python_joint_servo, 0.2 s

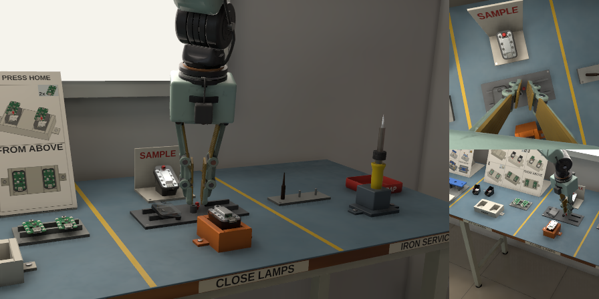R joints 42 55 85 9 29 -29, 764 -618 44, 19 -6 -98, -34 -94 -1, 17. Torso joints 148. Camera -155 -198 350, 87 -45 -21, -46 -89 4
arm.servo_j([0.728, 0.967, 1.480, 0.164, 0.512, -0.513])
arm.gripper.move(0.017)
torso.move(0.148)

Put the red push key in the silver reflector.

arm.servo_j([0.728, 0.971, 1.481, 0.166, 0.504, -0.516])
